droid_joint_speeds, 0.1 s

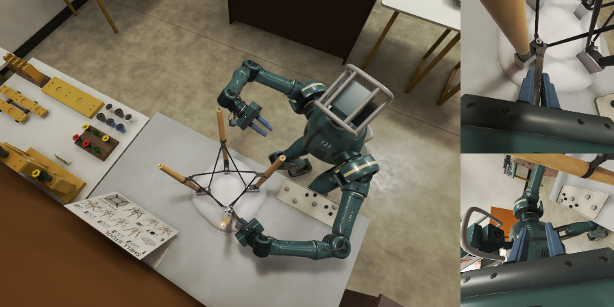R joints 111 39 -79 86 -12 86 -3, 357 -53 1102, -53 75 -39, 63 4 -78, 28. L joints 85 47 -71 72 -67 78 -47, 583 208 854, 15 -63 -76, -95 -29 5, 12. Torso joints 182. Base. Camera 625 372 2003, -10 -39 -91, -93 36 -6

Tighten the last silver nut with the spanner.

[0.00, 0.00, 0.00, 0.01, 0.00, 0.00, 0.00, 0.74, 0.01, 0.34, -0.07, 0.74, -0.24, -0.40, 0.83, 1.00, 0.000, 0.000, 0.000, 0.00]
